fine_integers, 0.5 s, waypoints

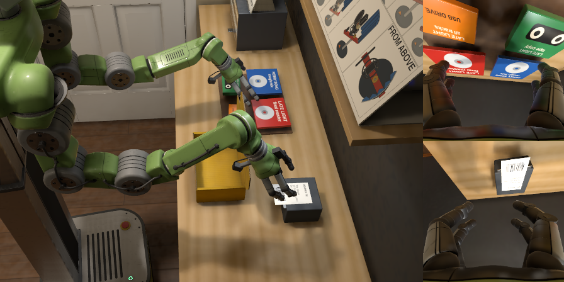R 653 -300 232, 56 -14 -82, 24 97 0, 70, tips 18 -43 147, 18 42 147, -18 42 147, -18 -42 147. L 690 232 93, 57 2 -82, -4 100 0, 126, tips 18 84 141, 18 -84 141, -18 -84 141, -18 84 141. Base. Camera 302 -954 1249, 14 63 -77, 98 -20 1
65282,-30000,23244,3112,25129,-1025,6975,1842,-4328,14682,1842,4247,14676,-1842,4247,14676,-1842,-4245,14675,68997,23153,9336,-525,25364,118,12610,1842,8398,14112,1842,-8352,14094,-1842,-8354,14093,-1842,8354,14113,0,0,0

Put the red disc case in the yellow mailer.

65268,-30222,23167,3134,25134,-988,6998,1842,-4311,14682,1842,4248,14675,-1842,4248,14675,-1842,-4251,14674,68989,22956,9375,-550,25308,151,12610,1842,8317,14020,1842,-8394,14062,-1842,-8394,14062,-1842,8395,14062,3920,7930,-1366
